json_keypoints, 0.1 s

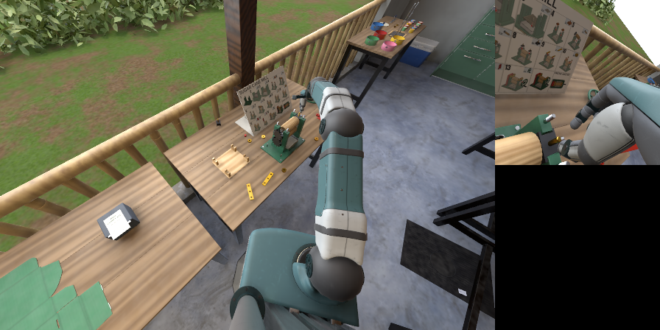R 833 65 1002, 3 -3 -100, 99 10 3, 10, tips 16 29 124, 16 64 125, 6 43 73. Base. Head 12 57. Camera 8 188 1628, 53 12 -84, 22 -98 0
{"arm": {"points": [829.1, 68.1, 1121.4, 818.1, 63.5, 1001.1, 848.0, 66.6, 1002.0], "thumb": [15.6, 28.8, 124.4], "index": [15.6, 64.4, 125.4], "middle": [6.4, 43.4, 72.7]}, "base": [0.0, 0.0, 0.000], "head": [0.218, 0.999]}

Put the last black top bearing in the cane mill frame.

{"arm": {"points": [814.2, 92.8, 1150.8, 804.2, 84.4, 1030.5, 834.1, 89.5, 1031.5], "thumb": [15.6, 28.2, 124.5], "index": [16.1, 64.8, 125.4], "middle": [6.4, 43.5, 74.0]}, "head": [0.219, 0.999]}
